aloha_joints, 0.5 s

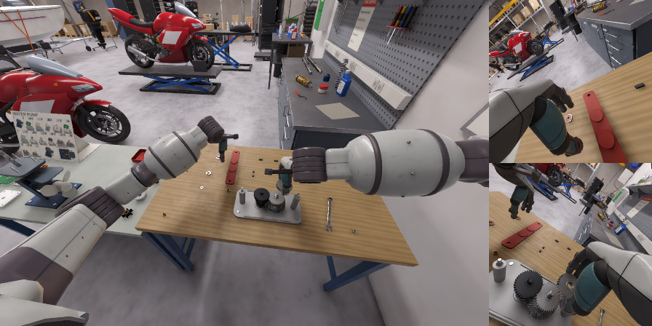R joints 107 46 -110 130 40 -76 96, 581 -97 159, 1 -1 -100, 100 -2 1, 52, tips 21 20 153, 34 93 154, 9 93 154. L joints 61 36 -48 94 28 -79 51, 804 210 94, 0 0 -100, -98 -18 0, 72, tips 22 -12 153, 34 -104 155, 9 -104 155. Torso joints 531. Base. Camera 157 11 671, 71 9 -70, 12 -99 0
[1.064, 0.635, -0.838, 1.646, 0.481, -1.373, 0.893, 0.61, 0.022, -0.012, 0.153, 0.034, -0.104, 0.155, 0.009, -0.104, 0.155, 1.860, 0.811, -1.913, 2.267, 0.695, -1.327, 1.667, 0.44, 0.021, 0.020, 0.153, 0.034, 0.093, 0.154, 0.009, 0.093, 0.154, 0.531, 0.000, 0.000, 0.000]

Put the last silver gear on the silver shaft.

[1.088, 0.609, -0.827, 1.433, 0.486, -1.234, 0.818, 0.61, 0.022, -0.012, 0.153, 0.034, -0.104, 0.155, 0.009, -0.104, 0.155, 1.816, 0.755, -1.922, 2.273, 0.649, -1.358, 1.720, 0.31, 0.023, 0.040, 0.150, 0.033, 0.082, 0.153, 0.009, 0.085, 0.152, 0.531, 0.000, 0.000, 0.000]
